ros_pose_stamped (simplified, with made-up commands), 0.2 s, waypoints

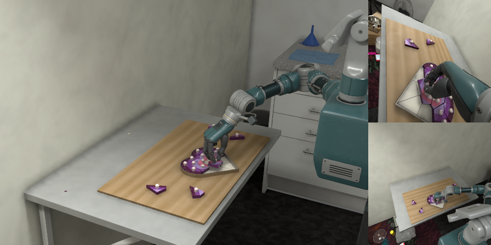R 454 -73 55, 0 0 -100, 64 77 0, 5, tips 15 36 125, 24 57 126, 6 56 126, -10 43 56, -22 42 51. Base. Camera -103 1299 849, 41 -82 -41, -89 -45 2
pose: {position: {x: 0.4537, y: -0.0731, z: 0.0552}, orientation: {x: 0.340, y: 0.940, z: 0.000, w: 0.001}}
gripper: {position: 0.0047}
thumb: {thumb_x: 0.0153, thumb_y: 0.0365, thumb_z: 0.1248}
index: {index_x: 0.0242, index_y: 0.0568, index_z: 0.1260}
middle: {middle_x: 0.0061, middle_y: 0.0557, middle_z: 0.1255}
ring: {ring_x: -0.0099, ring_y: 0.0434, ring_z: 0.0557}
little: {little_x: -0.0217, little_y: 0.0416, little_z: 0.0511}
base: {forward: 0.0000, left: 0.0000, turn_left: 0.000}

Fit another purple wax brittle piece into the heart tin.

pose: {position: {x: 0.4545, y: -0.0748, z: 0.0536}, orientation: {x: 0.345, y: 0.939, z: 0.011, w: -0.008}}
gripper: {position: 0.0000}
thumb: {thumb_x: 0.0160, thumb_y: 0.0457, thumb_z: 0.1213}
index: {index_x: 0.0232, index_y: 0.0508, index_z: 0.1240}
middle: {middle_x: 0.0055, middle_y: 0.0517, middle_z: 0.1239}
ring: {ring_x: -0.0101, ring_y: 0.0437, ring_z: 0.0554}
little: {little_x: -0.0210, little_y: 0.0408, little_z: 0.0517}
base: {forward: 0.0000, left: -0.0002, turn_left: 0.000}
